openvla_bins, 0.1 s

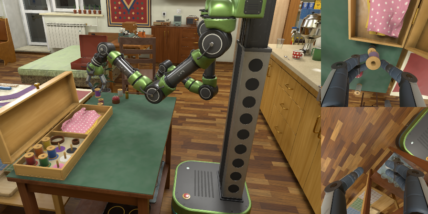R -7 -102 1808, -2 91 42, 56 36 -75, 50, tips 0 -34 146, 12 32 147, -12 33 147. L -353 -98 1346, -2 91 42, -100 -5 6, 23, tips 0 20 145, 12 -21 146, -12 -20 146. Base. Camera 1371, 1 -91 -42

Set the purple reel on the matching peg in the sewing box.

128 128 128 128 128 128 101 128 128 128 128 128 128 128 128 128 129 135 111 127 122 124 17 128 128 128 128 128 128 128 128 128 128 128 128
